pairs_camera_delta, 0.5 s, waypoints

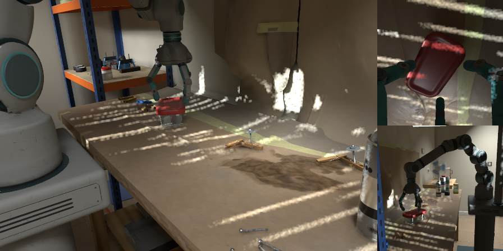R -43 -106 1115, 5 94 32, 100 -5 -1, 111, tips 0 -67 179, 56 33 179, -56 32 179. Camera 358, -7 -94 -33

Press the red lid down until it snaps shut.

position x=-5 y=+1 z=+1 rotation rx=+0.0 ry=+0.2 rz=-0.7 grip=-17 thumb thumb_x=+0 thumb_y=+10 thumb_z=+0 index index_x=-8 index_y=-5 index_z=+0 middle middle_x=+8 middle_y=-5 middle_z=+0
